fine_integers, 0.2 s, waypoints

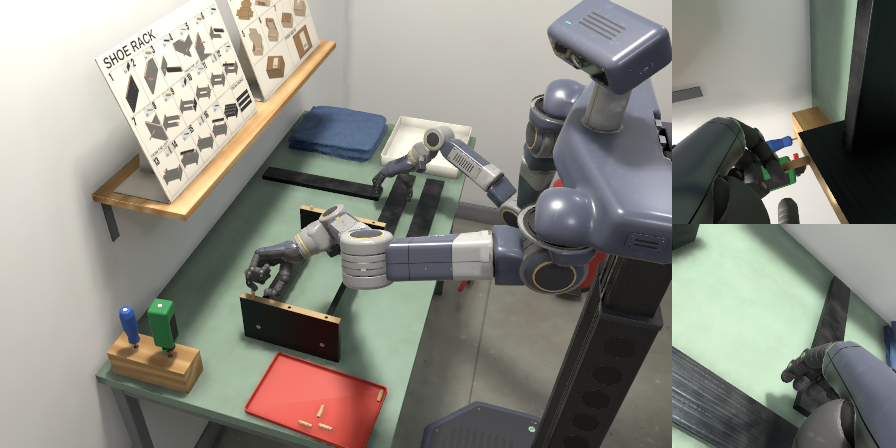R 467 -428 68, 0 0 -100, 100 -1 0, 80, tips 15 -1 124, 21 94 125, 4 95 125, -13 95 122, -28 96 107. L 642 169 164, 15 83 -54, -98 18 1, 7, tips 18 -32 107, 18 -63 108, 6 -43 74, -10 -40 66, -22 -39 60. Base. Camera 205 1004 1093, 23 -75 -62, -95 -30 0
46686,-42842,6827,-22264,-22084,-12,8025,1531,-65,12408,2069,9449,12539,413,9473,12523,-1264,9525,12195,-2751,9595,10658,64248,16883,16436,-14391,17436,7930,657,1793,-3161,10676,1784,-6319,10827,608,-4318,7379,-962,-4031,6557,-2169,-3872,5966,0,0,0

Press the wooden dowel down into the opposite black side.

46701,-42850,6815,-22269,-22089,-10,8047,1527,-55,12411,2065,9453,12536,409,9394,12522,-1265,9507,12196,-2740,9615,10686,64153,16739,15783,-14379,17441,7932,701,1787,-3170,10675,1781,-6297,10816,577,-4353,7367,-967,-4035,6512,-2154,-3874,5972,8,1,0
